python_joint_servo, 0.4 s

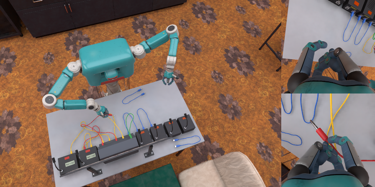R joints 78 63 -92 129 -116 42 29, 383 -129 101, 22 45 -87, -40 -77 -50, 0, tips 0 18 95, 8 0 121, 0 -16 67, -7 0 121. L joints 82 117 -73 130 -71 62 7, 359 411 289, 37 -18 -91, 83 -38 41, 0, tips 0 -18 96, 12 0 123, 0 16 67, -12 0 123. Torso joints 500. Base. Camera 1049 -81 1659, -44 16 -88, 33 94 1
right.servo_j([1.356, 1.101, -1.607, 2.246, -2.030, 0.734, 0.499])
right.gripper.move(0.000)
right.move_thumb(0.000, 0.018, 0.095)
right.move_index(0.008, 0.000, 0.121)
right.move_middle(0.000, -0.016, 0.067)
right.move_ring(-0.007, 0.000, 0.121)
left.servo_j([1.425, 2.050, -1.267, 2.266, -1.237, 1.090, 0.114])
left.gripper.move(0.000)
left.move_thumb(0.000, -0.018, 0.096)
left.move_index(0.012, 0.000, 0.123)
left.move_middle(0.000, 0.016, 0.067)
left.move_ring(-0.012, 0.000, 0.123)
torso.move(0.500)
base.move(0.000, 0.000, 0.000)

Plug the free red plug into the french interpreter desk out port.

right.servo_j([1.242, 1.416, -1.585, 2.284, -2.071, 0.686, 0.576])
right.move_thumb(0.000, 0.023, 0.085)
right.move_index(-0.001, 0.000, 0.115)
right.move_middle(0.000, -0.016, 0.075)
right.move_ring(0.003, 0.000, 0.115)
left.servo_j([1.422, 2.050, -1.270, 2.267, -1.241, 1.086, 0.114])
left.move_thumb(0.000, -0.023, 0.085)
left.move_index(0.012, 0.000, 0.122)
left.move_middle(0.000, 0.016, 0.075)
left.move_ring(-0.012, 0.000, 0.122)
torso.move(0.502)
